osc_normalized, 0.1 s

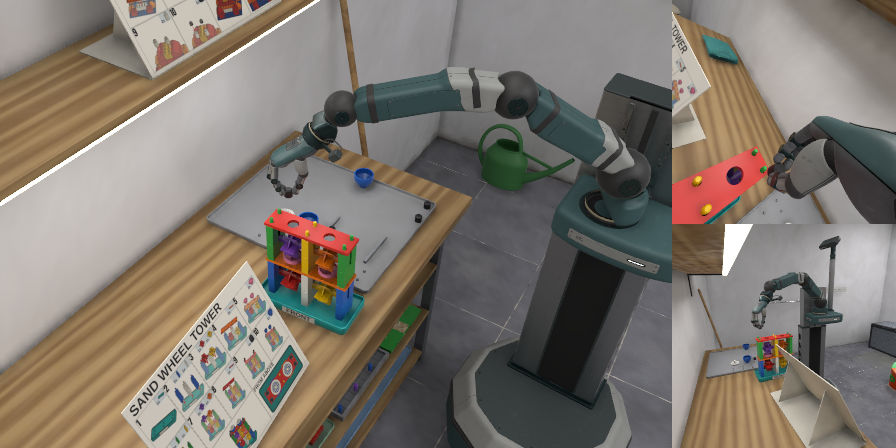R 501 -608 315, 2 1 -100, 54 -84 0, 13, tips 15 31 124, 22 59 125, 4 60 126. Base. Camera 1499 190 1332, -63 -42 -66, -58 82 3

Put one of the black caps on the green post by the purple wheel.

[0.022, -0.024, -0.022, -0.004, 0.025, 0.032, 1.00, 0.000, 0.000, 0.000, 0.000, 0.000, 0.000, 0.000, 0.000, 0.000, 0.000, 0.000, 0.000]
